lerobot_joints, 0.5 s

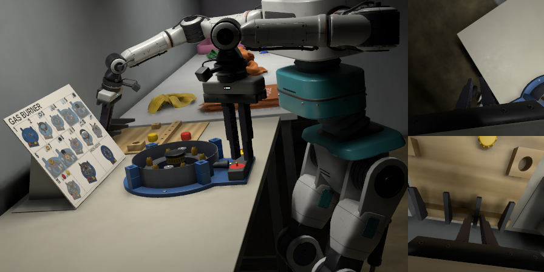R joints 90 52 -107 56 -95 59 -142, 630 -529 52, 31 -20 -93, 50 86 -1, 23. L joints 110 69 -103 96 -82 95 -116, 451 408 178, 0 0 -100, 61 -79 0, 21. Torso joints 344. Base. Camera 867 1586 587, -26 -92 -28, -94 31 -14
{"right_j1.pos": 89.7, "right_j2.pos": 51.8, "right_j3.pos": -106.7, "right_j4.pos": 55.8, "right_j5.pos": -94.8, "right_j6.pos": 58.7, "right_j7.pos": -141.6, "right_grip.pos": 18, "left_j1.pos": 110.1, "left_j2.pos": 68.7, "left_j3.pos": -103.2, "left_j4.pos": 95.6, "left_j5.pos": -82.4, "left_j6.pos": 94.9, "left_j7.pos": -116.2, "left_grip.pos": 16, "t1.pos": 344.2, "forward.pos": 0.0, "left.pos": 0.0, "turn_left.pos": 0.0}

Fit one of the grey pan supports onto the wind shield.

{"right_j1.pos": 89.9, "right_j2.pos": 51.9, "right_j3.pos": -106.7, "right_j4.pos": 56.0, "right_j5.pos": -94.8, "right_j6.pos": 58.9, "right_j7.pos": -141.5, "right_grip.pos": 0, "left_j1.pos": 110.0, "left_j2.pos": 68.7, "left_j3.pos": -103.2, "left_j4.pos": 95.6, "left_j5.pos": -82.4, "left_j6.pos": 94.9, "left_j7.pos": -116.2, "left_grip.pos": 16, "t1.pos": 344.3, "forward.pos": 0.0, "left.pos": -0.1, "turn_left.pos": 0.0}
